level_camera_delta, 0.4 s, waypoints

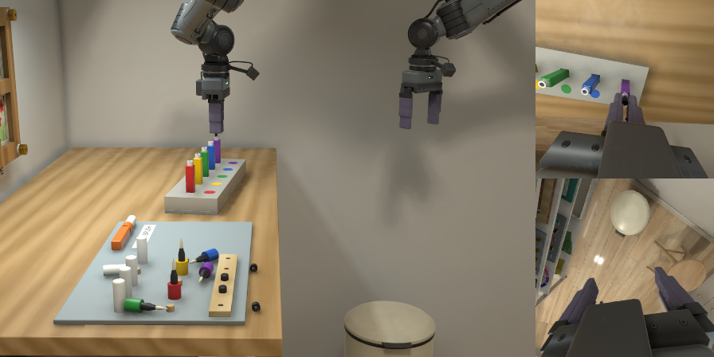R 367 297 1733, 0 100 0, 77 0 64, 94. L -122 314 1731, 0 100 0, 14 0 99, 11. Base. Camera 437, 0 25 97, 100 0 0

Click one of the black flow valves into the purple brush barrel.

R500500500 L502519496500500500489 B500500500
